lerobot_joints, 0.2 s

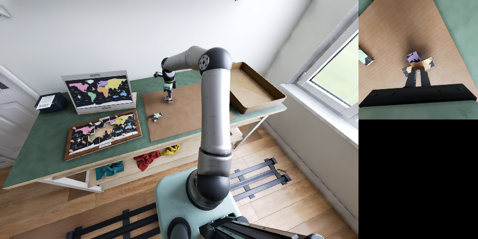R joints 22 44 34 84 -27 59 -42, 633 -3 53, 1 0 -100, 86 -50 1, 11. Torso joints 468. Base. Camera 2 128 631, 57 -18 -80, -30 -95 0
{"j1.pos": 21.7, "j2.pos": 44.3, "j3.pos": 33.5, "j4.pos": 84.1, "j5.pos": -26.7, "j6.pos": 59.4, "j7.pos": -41.9, "grip.pos": 10, "t1.pos": 468.5, "forward.pos": 0.0, "left.pos": 0.0, "turn_left.pos": 0.0}

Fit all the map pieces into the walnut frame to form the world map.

{"j1.pos": 19.5, "j2.pos": 41.9, "j3.pos": 33.3, "j4.pos": 84.2, "j5.pos": -24.6, "j6.pos": 61.4, "j7.pos": -34.4, "grip.pos": 0, "t1.pos": 468.3, "forward.pos": 0.0, "left.pos": 0.1, "turn_left.pos": 0.0}
